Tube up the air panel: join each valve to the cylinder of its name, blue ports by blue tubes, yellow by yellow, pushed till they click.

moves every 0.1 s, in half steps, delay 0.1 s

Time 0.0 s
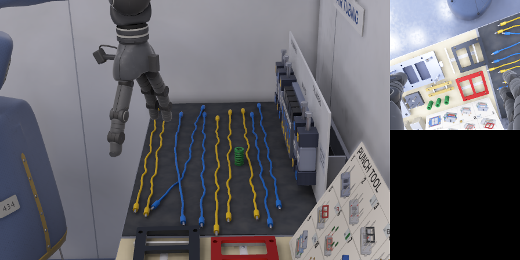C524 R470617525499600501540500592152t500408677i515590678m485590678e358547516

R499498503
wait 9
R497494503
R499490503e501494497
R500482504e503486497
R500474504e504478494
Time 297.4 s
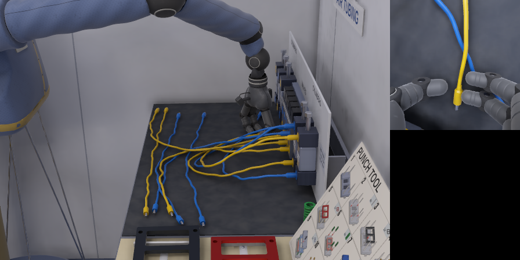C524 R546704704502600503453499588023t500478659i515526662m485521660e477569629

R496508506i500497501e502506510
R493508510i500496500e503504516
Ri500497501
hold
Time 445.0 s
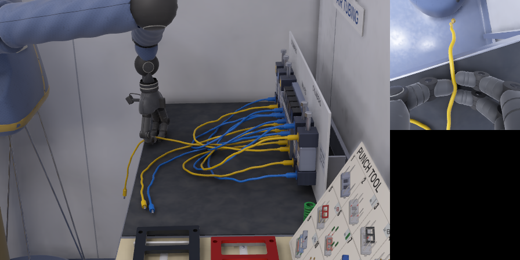C524 R459705701503600499537500593000t500487659i515509660m485509661e472571606

R499484503
R501472502
R503460501
R506448499
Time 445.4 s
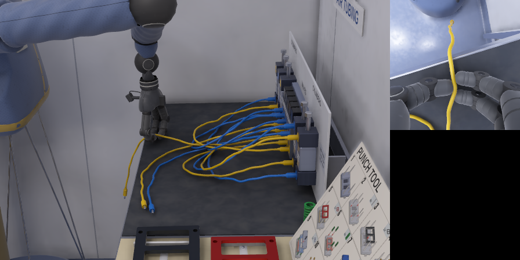C524 R460701701503600499537500593000t500487659i515509660m485509661e471568605

R514436498e482452484
R523424494
R533412491
R543406489
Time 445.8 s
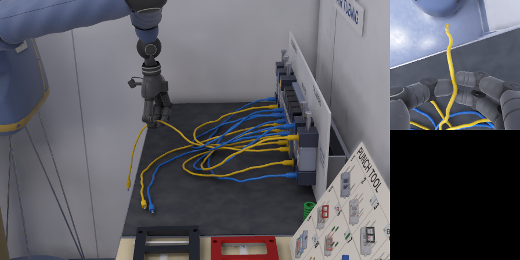C524 R463688700503600499537499593000t500487659i515509660m485509661e467559602

R550406490e469442475
R549418491e468432488
R541434494e467426500
R538446496e474444501
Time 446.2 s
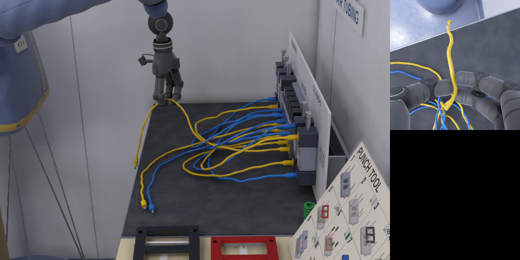C524 R474669697503600499537499593000t500488659i515509660m485509661e460545597

R539450493e481468498
R538454491
R536458492
R533464496
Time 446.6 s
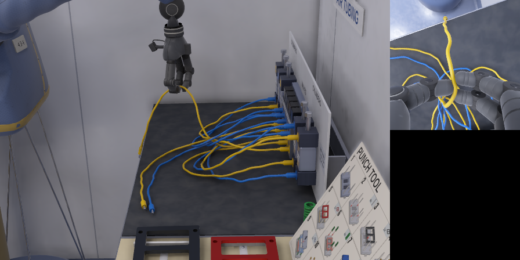C524 R482659695503600499537500593000t500488658i515509660m485509661e455536597

R528468498
R522474501
R518480501
R513488499
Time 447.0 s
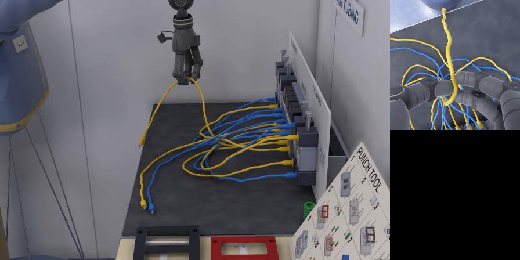C524 R489652694503600499537500593000t500488658i515509660m485509661e454533596

R504494500
hold
hold
hold
hold
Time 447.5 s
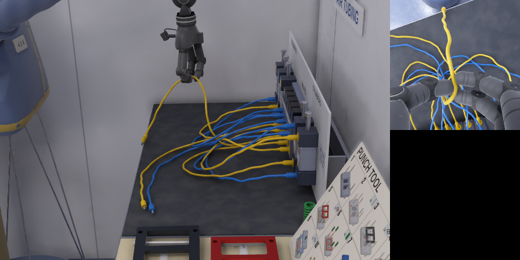C524 R491651694503600499537500593000t500488658i515509660m485509661e454533596

R499488507e498492505
R501476513e494482511
R504470518e490468522
R506470522e486456531
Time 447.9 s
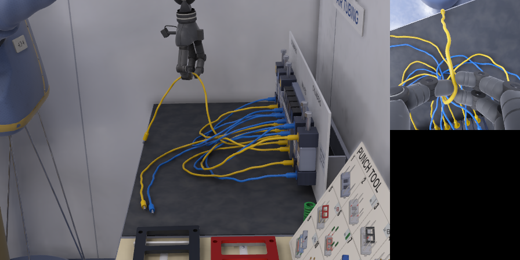C524 R492647696503600499537500593000t500488658i515509660m485509661e452528599

R505470526e489464529
R505472529
R503480530
R502484528
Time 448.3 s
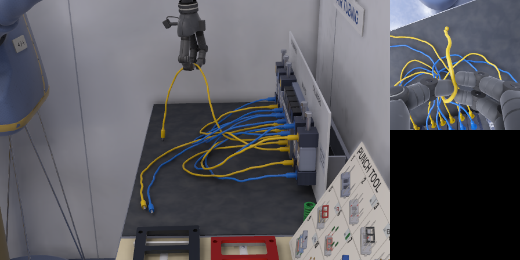C524 R493643701503600499537500593000t500488658i515509660m485509661e451523604

R500488524
R498490521
R497494512
Rm500495497
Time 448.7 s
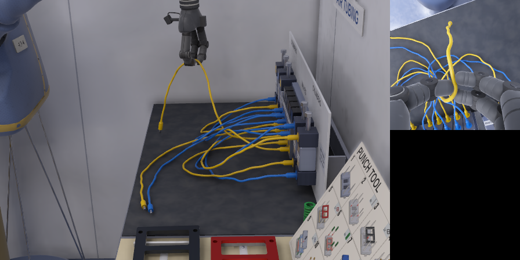C524 R494641705503600499537500593000t500488658i515509660m485509661e452522609

hold
hold
hold
hold
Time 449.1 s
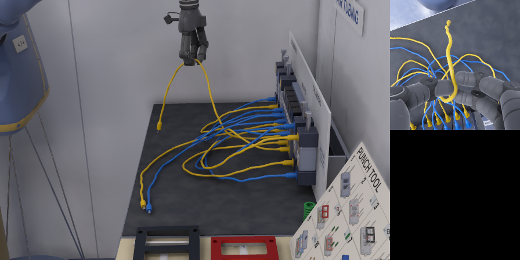C524 R494641705503600499537500593000t500488658i515509660m485509661e452522608

hold
hold
hold
hold
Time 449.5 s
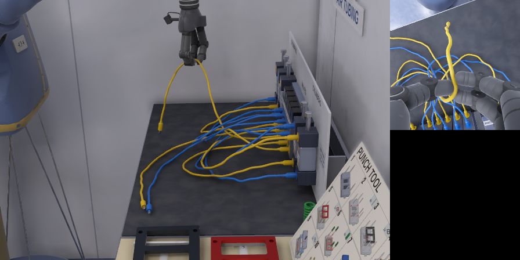C524 R494641705503600499537500593000t500488658i515509660m485509661e452522608

hold
hold
hold
hold
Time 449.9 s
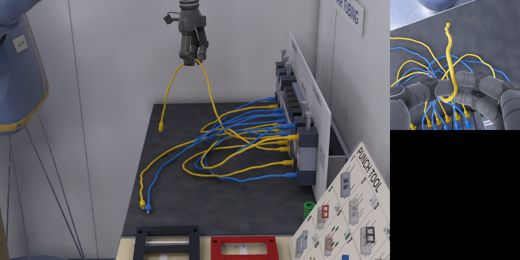C524 R494641705503600499537500593000t500488658i515509660m485509661e452522608

hold
hold
hold
hold
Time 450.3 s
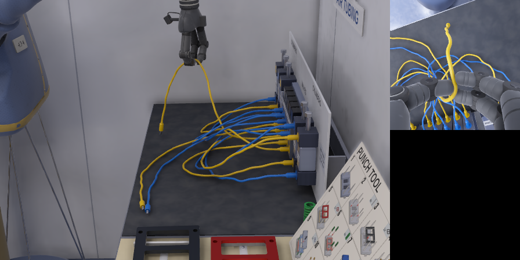C524 R494641705503600499537500593000t500488658i515509660m485509661e452522608

hold
hold
hold
hold
